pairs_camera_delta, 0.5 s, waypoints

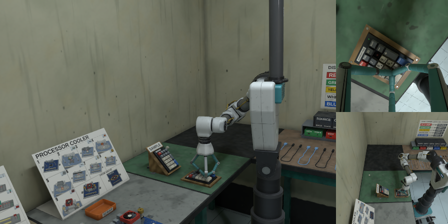R 188 342 1561, 5 97 24, 83 9 -55, 0, tips 0 -5 165, 6 3 166, -5 3 166. Base. Camera 724, -6 -97 -24

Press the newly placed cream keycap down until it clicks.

position x=+1 y=-4 z=-1 rotation rx=+0.0 ry=+0.1 rz=-0.3 grip=+1 thumb thumb_x=+0 thumb_y=+5 thumb_z=-1 index index_x=-8 index_y=-4 index_z=-3 middle middle_x=+7 middle_y=-4 middle_z=-3 | base forward=+0 left=+0 turn_left=+0.0
